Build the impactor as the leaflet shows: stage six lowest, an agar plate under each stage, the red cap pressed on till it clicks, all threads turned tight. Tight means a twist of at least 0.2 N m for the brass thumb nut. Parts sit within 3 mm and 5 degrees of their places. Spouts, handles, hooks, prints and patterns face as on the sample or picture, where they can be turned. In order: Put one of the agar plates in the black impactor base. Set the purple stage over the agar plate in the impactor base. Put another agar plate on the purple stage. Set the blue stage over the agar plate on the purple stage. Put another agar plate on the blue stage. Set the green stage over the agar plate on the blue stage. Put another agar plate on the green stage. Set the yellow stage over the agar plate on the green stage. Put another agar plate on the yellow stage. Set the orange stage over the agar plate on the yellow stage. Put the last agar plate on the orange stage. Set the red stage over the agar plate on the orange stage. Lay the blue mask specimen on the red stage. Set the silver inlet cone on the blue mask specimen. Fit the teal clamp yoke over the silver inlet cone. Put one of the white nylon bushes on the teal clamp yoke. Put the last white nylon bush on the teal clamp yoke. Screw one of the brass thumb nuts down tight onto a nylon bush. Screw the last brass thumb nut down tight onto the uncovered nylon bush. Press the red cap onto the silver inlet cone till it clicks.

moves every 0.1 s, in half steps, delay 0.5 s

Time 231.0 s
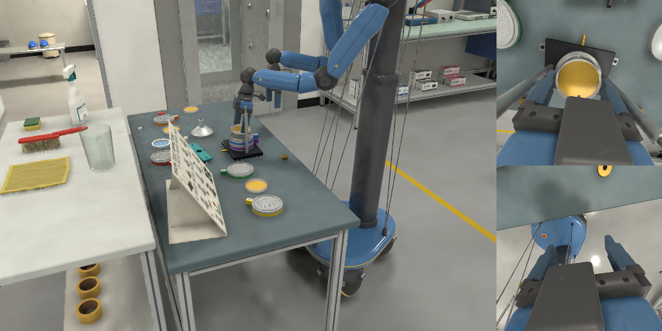C529 R524675723499600500467500594094e602628737 L484681661481598493466500594085e571619643

hold
L500500500500500500508
hold
hold
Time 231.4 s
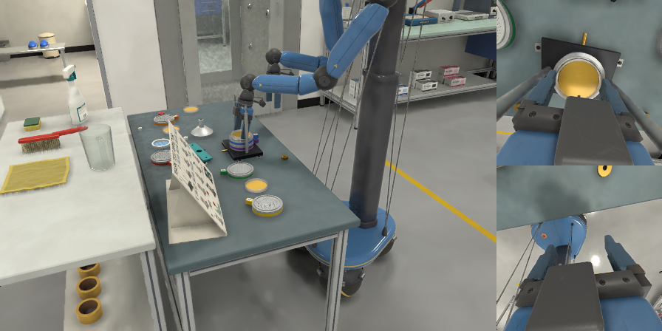C529 R524675723499600500467500594094e602628737 L484686661481598493467500594085e571619643

hold
hold
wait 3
L502478500
L510458503
